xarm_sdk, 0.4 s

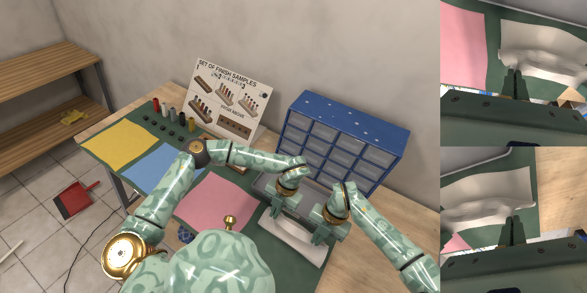R 496 -103 103, -19 1 -98, -1 -100 -1, 2. L 495 47 102, -19 -1 -98, -1 -100 1, 2. Base. Camera 9 -47 884, 57 39 -72, 61 -79 5
right.set_servo_cartesian([496.3, -102.6, 102.5, -179.6, 10.9, -0.3])
right.set_gripper_position(18)
left.set_servo_cartesian([495.2, 47.2, 101.7, 179.6, 10.8, -0.4])
left.set_gripper_position(19)
base.move(0.0, 0.0, 0.0)

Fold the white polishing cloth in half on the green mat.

right.set_servo_cartesian([529.2, -104.0, 83.3, -179.3, 13.1, -0.2])
right.set_gripper_position(0)
left.set_servo_cartesian([527.9, 46.0, 83.2, 179.4, 12.9, -0.4])
left.set_gripper_position(0)
